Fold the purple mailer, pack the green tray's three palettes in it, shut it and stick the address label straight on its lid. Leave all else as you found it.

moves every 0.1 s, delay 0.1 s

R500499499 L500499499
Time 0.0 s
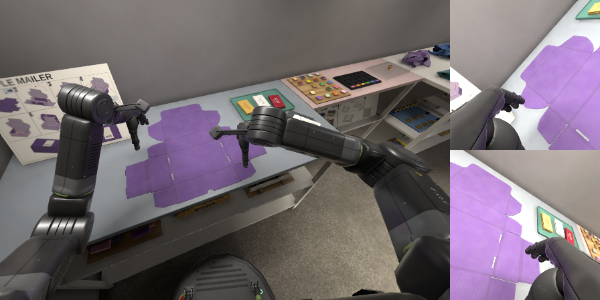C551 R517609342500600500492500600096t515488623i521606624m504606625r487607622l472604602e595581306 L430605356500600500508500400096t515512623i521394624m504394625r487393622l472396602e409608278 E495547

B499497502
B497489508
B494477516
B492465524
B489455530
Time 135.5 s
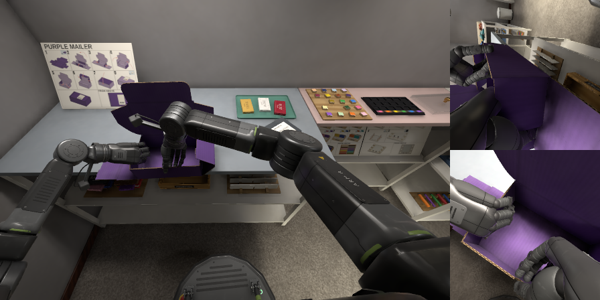C551 R451625335477583450481547586005t516536625i523555625m505557626r488554622l472552609e543579316 L420635357504571570401494512000t517460624i526446626m504449624r488449620l473450609e386605254 E495547

R500500497504500500500l500501500
R500500498505500500500t500494500i500505500m500506500r500509500l499508500
R500500498505500500500t500493500i500509499m500509499r500508499l500512500
Ri500510499m499509499r500510499l500511500
Rt499497500i499508500m499503500r500504500l500507500
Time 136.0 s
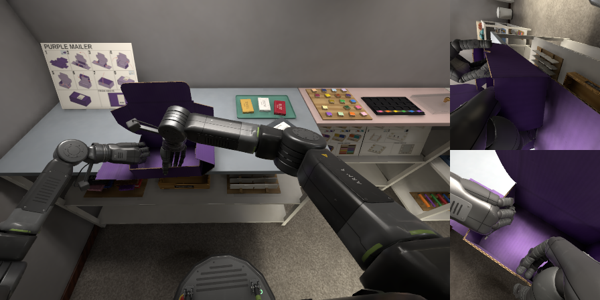C551 R451625334477586455481541589017t516531625i523561625m505564625r488562621l472561609e544579317 L420635357504571570401494512000t517460624i526446626m504449624r488449620l473450609e386605254 E495547

R499500501i498502501m499499501l500503500
Ri498498501m500497500r500499500
Rm500498500
Rt500501500
R499501502
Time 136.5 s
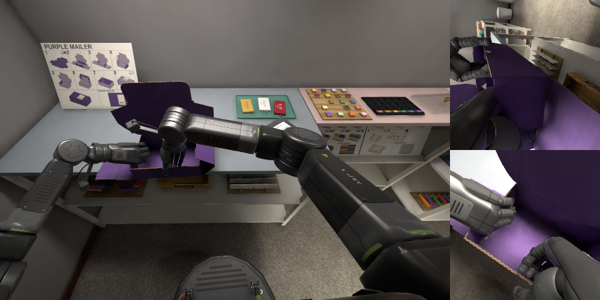C551 R451624334477587456481541589019t515530625i521564626m504564625r488564621l472566609e545579317 L420635357504571570401494512000t517460624i526446626m504449624r488449620l473450609e386605254 E495547

R499502503
R498502504
hold
R499500502500500500500
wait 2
Re499505498
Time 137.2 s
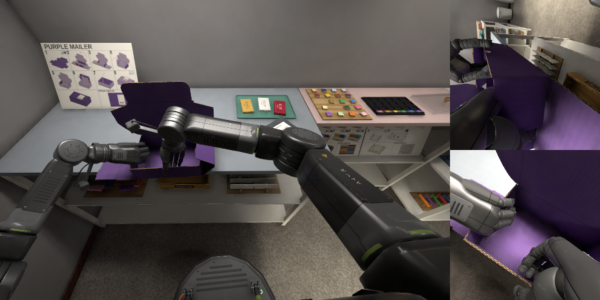C551 R451625334477587456481540589019t515530625i521564626m504564625r488564621l472566609e544579317 L420635357504571570401494512000t517460624i526446626m504449624r488449620l473450609e386605254 E495547

Re496518493
Re493529487 Le500502496
Re490534483
Re487532481
Re485530480
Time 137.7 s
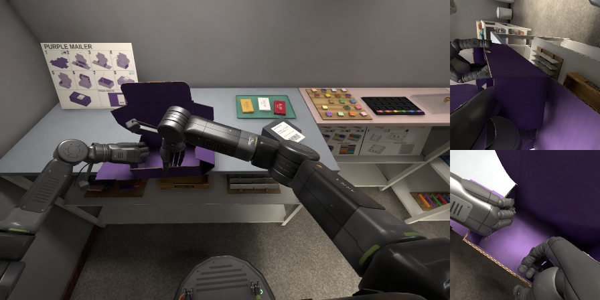C551 R451625334477587456481540589019t515530625i521564626m504564625r488564621l472566609e541591311 L420635357504571570401494512000t517460624i526446626m504449624r488449620l473450609e385604254 E495547

Re483528479
Re481526477
Re484520481
hold
hold
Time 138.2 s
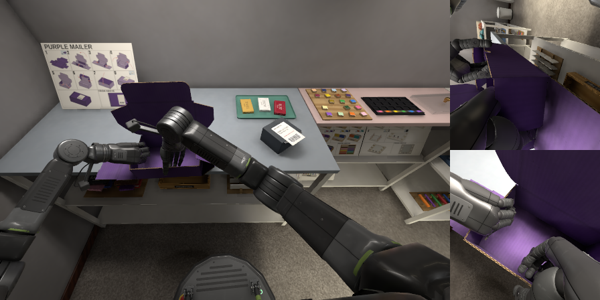C551 R451625334477587456481541589019t515530625i521564626m504564625r488564621l472566609e534602302 L420635357504571570401494512000t517460624i526446626m504449624r488449620l473450609e385604254 E495547

L496515501
hold
hold
R500493501507500500500t500497500i500503500m500503500r500503500l500503500e506497504 L496516501503501502500
R500484500514500501500i500502500m500502500r500502500e513493509 L496516501503501501500t502469484i493517492m501505497
R499476499521500501500t500495500i500505500m500505500r500505500l500505500e519486515
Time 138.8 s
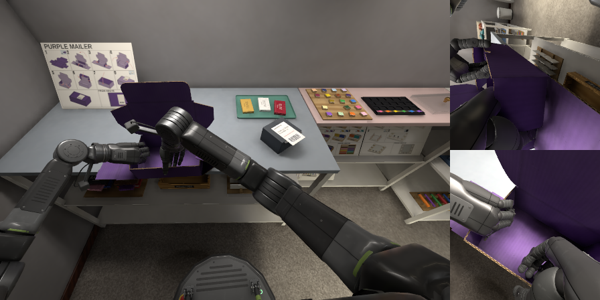C551 R451623334477589461481535592021t515529625i521565626m504565625r488566621l472567609e534601302 L420635357504571571401494512000t517460624i526446626m504449624r488449620l473450609e385604254 E495547

R501474499523499502500t500498500i500501500m500501500r500501500l500502500e521480520 Lt502470485i493516493
R507476499522493501500t500495500i500505500m500505500r500505500l500505500e528475522
R516480500519487500500t500499500i500501500m500501500r500501500l500501500e533479519 L496516500503501502500
R523483501516483498500t500494500i500506500m500506500r500506500l500506500e537485513 Lt502473486i498518492m500505497
R527485501515481498500t500499500i500501500m500501500r500501500l500501500e538490508 L501512500
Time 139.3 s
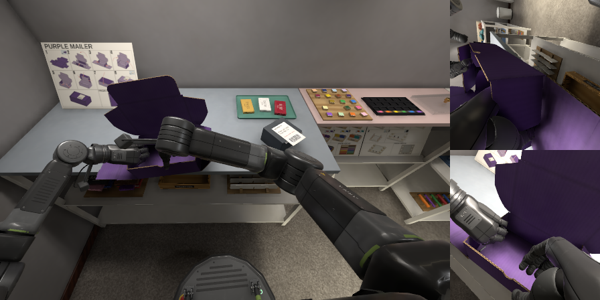C551 R457611334478597494467498594031t515524625i521570626m504570626r488571621l472573609e551591312 L419636357504570571401493512000t516458624i518445626m504449624r488449620l473450609e386604253 E495547

R528486503513479498500t500493500i500506500m500506500r500506500l500506500
R529489506512478498500t500499500i500501500m500501500r500501500l500501500
R529493512509476497500t500493500i500506500m500506500r500506500l500506500
R529497516506475497500t500499500i500501500m500501500r500501500l500501500
R529498518505475497500t500494500i500506500m500506500r500506500l500506500
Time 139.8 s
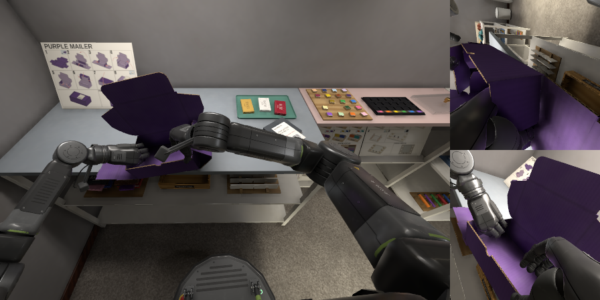C551 R469607338482598505437485576042t515518625i521575626m504575626r488576621l473579609e567587313 L419636357504570571401493513000t516458623i516445626m504449623r488449620l473450609e386605253 E495547

R530499518505476499500t500499500i500501500m500501500r500501500l500501500
R528503518506476503500t501494500i500506500m500506500r500506500l500506500
R526508518506478507500t501499500i500501500m500501500r500501500l500501500
R524512519506479511500t499493500i500506500m500506500r500506500l500506500
R523514520506480514500t498497500i500502500m500502500r500502500l500501500
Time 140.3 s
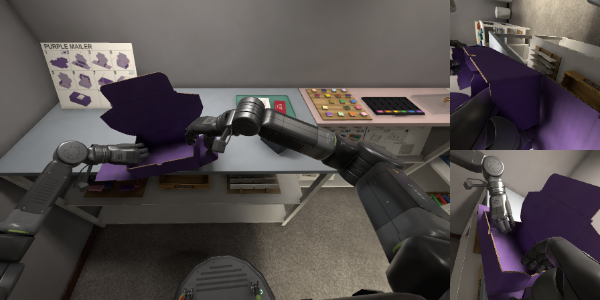C551 R482608346476597507413475543053t517513625i521580626m504580626r488581621l473584609e585584310 L419636357503570571401492512000t516458623i516445626m504449623r488449620l473450609e386604253 E495547

R523515520507480515500t497492499i500507499m500507499r500507500l500506499 L501511500502501500500
R520516520507481515500t496491499i500507500m500507500r500507500l500503500
R511518517505483515500t496491499
R500522513504486515500t495494499i500503500
R491523507502490513500l500502499
